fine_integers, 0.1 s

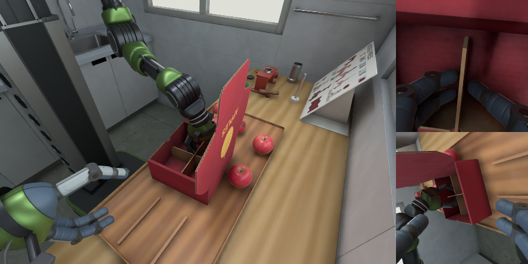R 573 -268 221, 24 77 -59, -17 -56 -81, 79, tips 0 -49 146, 12 47 147, -12 47 146. L 591 36 43, -10 3 -99, 100 1 -10, 12, tips 0 16 146, 12 -14 147, -12 -14 146. Base. Camera 787 -343 528, -35 66 -67, 88 47 1
57333,-26794,22081,-21771,3311,-1726,7868,0,-4858,14589,1152,4694,14661,-1152,4746,14616,59096,3601,4319,-21459,-21708,762,1220,0,1554,14581,1151,-1371,14662,-1152,-1380,14650,0,0,0

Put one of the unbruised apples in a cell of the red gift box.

57330,-26791,22087,-21783,3289,-1715,7843,0,-4852,14595,1151,4749,14621,-1152,4751,14617,59128,3495,8585,-21463,-21711,758,4601,0,3553,14583,1151,-3470,14662,-1152,-3472,14650,2,1,-1
